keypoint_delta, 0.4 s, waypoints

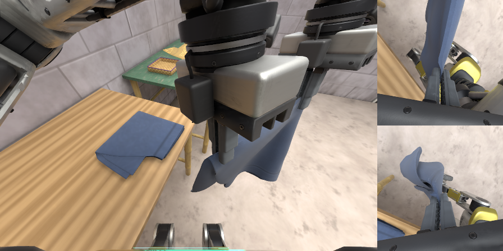R 235 163 214, 15 97 -21, 50 -26 -83, 4. L 49 161 94, 15 97 -21, 49 -26 -83, 4. Base. Head 0 48. Camera 1278, 0 74 67, 100 0 0

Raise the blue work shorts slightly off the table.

R500499500502500496497502504 L500500500501498496497501503
